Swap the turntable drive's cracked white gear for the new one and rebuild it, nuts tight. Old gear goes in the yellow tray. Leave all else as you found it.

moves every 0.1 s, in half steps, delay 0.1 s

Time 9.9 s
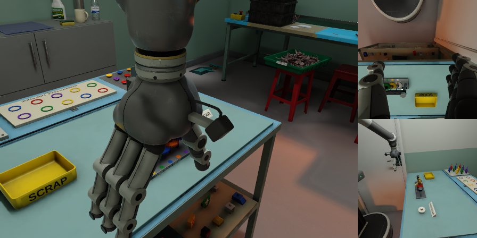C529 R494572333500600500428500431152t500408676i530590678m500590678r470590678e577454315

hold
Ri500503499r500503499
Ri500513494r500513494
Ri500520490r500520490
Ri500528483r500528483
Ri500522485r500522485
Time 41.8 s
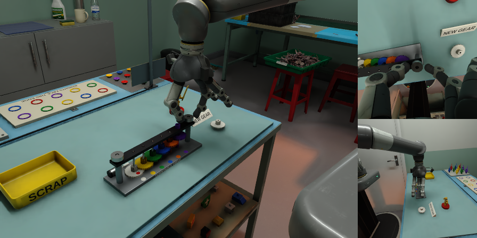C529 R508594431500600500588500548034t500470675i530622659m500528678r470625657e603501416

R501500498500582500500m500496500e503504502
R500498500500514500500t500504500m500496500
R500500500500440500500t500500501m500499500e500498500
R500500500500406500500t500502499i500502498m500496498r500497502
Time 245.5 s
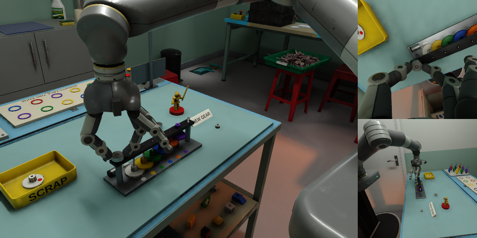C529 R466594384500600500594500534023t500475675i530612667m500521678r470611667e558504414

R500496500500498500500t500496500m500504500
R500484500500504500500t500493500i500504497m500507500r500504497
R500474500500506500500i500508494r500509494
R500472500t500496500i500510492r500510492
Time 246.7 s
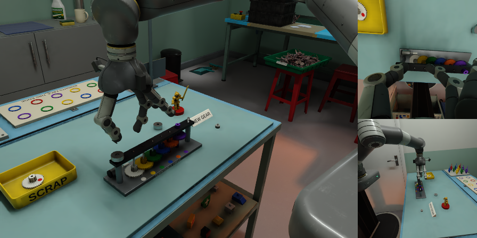C529 R471588400500600500561500579040t500467675i530625657m500530678r470624658e567502415

R520500574502424501500e526500504
R521500572502424501500e523500505
R523500573501424498500e518502504
R520504574501426498500e516506505
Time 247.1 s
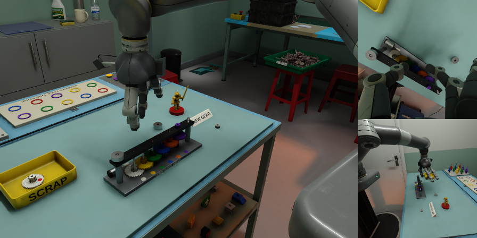C529 R475588417500600500508500600040t500467675i530625657m500530678r470625657e573502417

R520512574500426500500e515510507
R522526575502424501500e513518510
R521548577502420501500e508530514
R521564579500420500500e504540517
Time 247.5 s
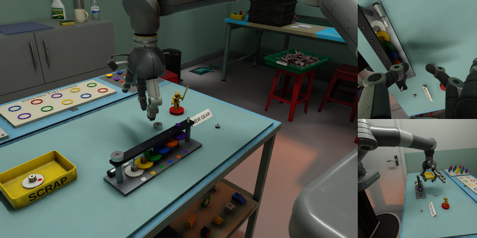C529 R480591433500600500452500588040t500467675i530625657m500530678r470625657e576504418

R521562577500422500500e502542515
R520550567502432501500
R513530543502454501500
R507514523503476499500
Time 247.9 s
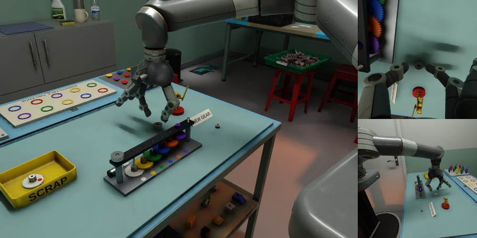C529 R484604450500600499412500547040t500467675i530625657m500530678r470625657e576513422

hold
hold
hold
R500508500502502501500
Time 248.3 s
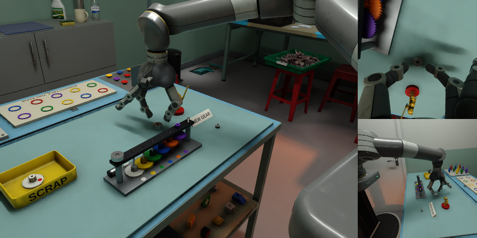C529 R485606452500600500407500538040t500467675i530625657m500530678r470625657e576514422

R498518499501502503500
R498530499499502502500
R500534500500502500500
R501526498
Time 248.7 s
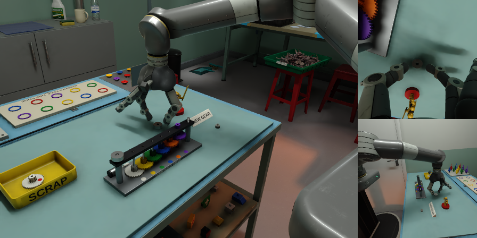C529 R485610452499600500408499539040t500467675i530625657m500530678r470625657e576516423

R501514498t500503500m500496500e504516505
Rt500510500m500490500e505510503
R500502500500496500500t500502500m500496499r500499501
Rt500501500m500498500r500500499
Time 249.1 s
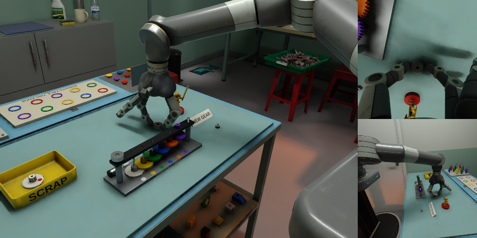C529 R485614452499600500408499539034t500470675i530625657m500527678r470625657e576519423

Rt500504500m500496500r500500499
Rt500504501m500496501r500501499
hold
Rt500499500m500499500
